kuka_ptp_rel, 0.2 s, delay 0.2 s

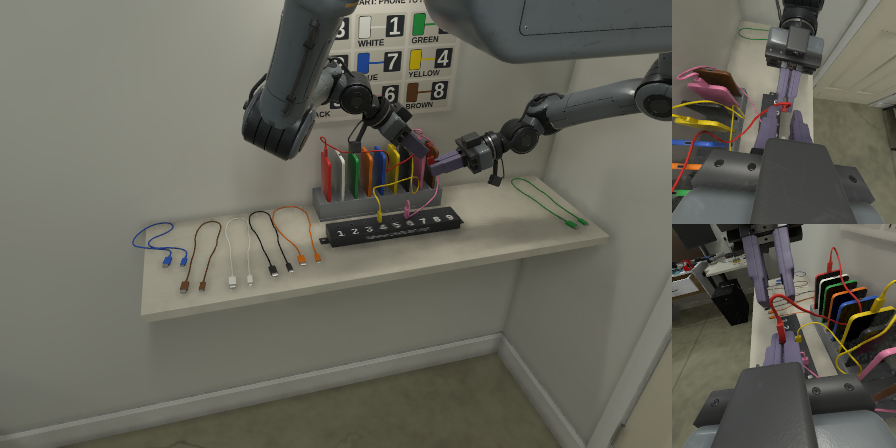R joints 14 27 -34 64 -62 21 -7, 405 -79 963, 8 95 -32, 100 -9 0, 7. L joints 20 15 -33 81 -71 -21 11, 410 -37 1014, -5 -74 -67, -100 7 0, 22. Torso joints 748. Base. Camera -553 434 1514, 80 -23 -56, -27 -96 1

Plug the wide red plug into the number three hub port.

R: GRIP(0.0)
L: PTP_REL {A1 0.22, A2 -0.96, A3 -0.76, A4 -1.80, A5 1.17, A6 0.00, A7 -1.35}
L: GRIP(21.3)
